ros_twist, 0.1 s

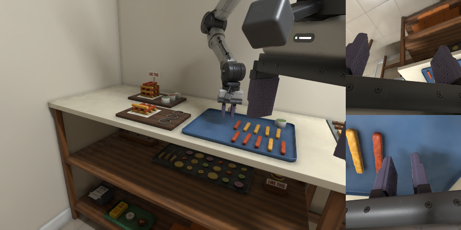R 113 -260 64, 0 0 -100, 81 -59 0, 24. L 461 229 265, 0 0 -100, 0 -100 0, 94. Base. Camera 680 353 346, -42 -84 -35, -90 44 4

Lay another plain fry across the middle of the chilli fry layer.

right_twist: {linear: {x: -0.167, y: 0.135, z: -0.016}, angular: {x: 0.00, y: 0.00, z: -0.74}}
right_gripper: {position: 0.024}
left_twist: {linear: {x: 0.000, y: 0.000, z: 0.000}, angular: {x: 0.00, y: 0.00, z: 0.00}}
left_gripper: {position: 0.094}
cmd_vel: {linear: {x: 0.000, y: 0.000}, angular: {z: 0.00}}
